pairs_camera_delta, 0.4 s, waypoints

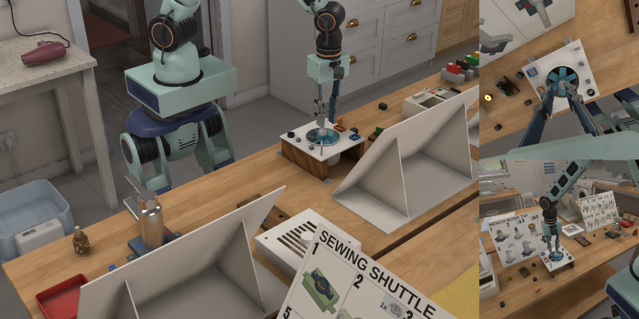R 237 -116 1623, 5 84 54, -89 28 -35, 27. Base. Camera 921, -5 -84 -54

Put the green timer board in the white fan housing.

position x=+140 y=-26 z=+54 rotation rx=-0.5 ry=-15.4 rz=-9.7 grip=-2
